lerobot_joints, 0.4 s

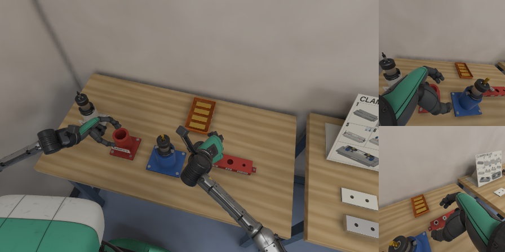R joints 141 73 -118 134 62 -73 123, 496 -214 288, 41 41 -81, 70 -71 -1, 68, tips 15 5 124, 24 88 125, 6 88 125, -10 40 66, -21 39 59. L joints 45 65 -35 134 55 -57 88, 481 105 224, 14 -70 -70, -98 -20 0, 62, tips 15 -9 124, 24 -85 125, 6 -85 125, -10 -40 66, -21 -40 60. Torso joints 235. Base. Camera 93 -269 1046, 51 12 -85, 25 -97 1
{"right_j1.pos": 141.3, "right_j2.pos": 73.0, "right_j3.pos": -118.0, "right_j4.pos": 134.2, "right_j5.pos": 62.0, "right_j6.pos": -73.4, "right_j7.pos": 122.9, "right_grip.pos": 71, "right_thumb_x.pos": 14.8, "right_thumb_y.pos": 5.2, "right_thumb_z.pos": 124.3, "right_index_x.pos": 23.6, "right_index_y.pos": 88.0, "right_index_z.pos": 125.5, "right_middle_x.pos": 6.4, "right_middle_y.pos": 88.3, "right_middle_z.pos": 125.3, "right_ring_x.pos": -9.6, "right_ring_y.pos": 39.9, "right_ring_z.pos": 65.9, "right_little_x.pos": -21.2, "right_little_y.pos": 39.1, "right_little_z.pos": 59.2, "left_j1.pos": 45.5, "left_j2.pos": 64.8, "left_j3.pos": -34.7, "left_j4.pos": 133.7, "left_j5.pos": 54.5, "left_j6.pos": -57.0, "left_j7.pos": 88.0, "left_grip.pos": 64, "left_thumb_x.pos": 14.9, "left_thumb_y.pos": -8.6, "left_thumb_z.pos": 124.4, "left_index_x.pos": 23.6, "left_index_y.pos": -85.2, "left_index_z.pos": 125.4, "left_middle_x.pos": 6.0, "left_middle_y.pos": -85.1, "left_middle_z.pos": 125.3, "left_ring_x.pos": -10.1, "left_ring_y.pos": -40.2, "left_ring_z.pos": 65.9, "left_little_x.pos": -21.0, "left_little_y.pos": -39.5, "left_little_z.pos": 59.6, "t1.pos": 235.1, "forward.pos": 0.0, "left.pos": 0.0, "turn_left.pos": 0.0}

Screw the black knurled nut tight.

{"done": true}
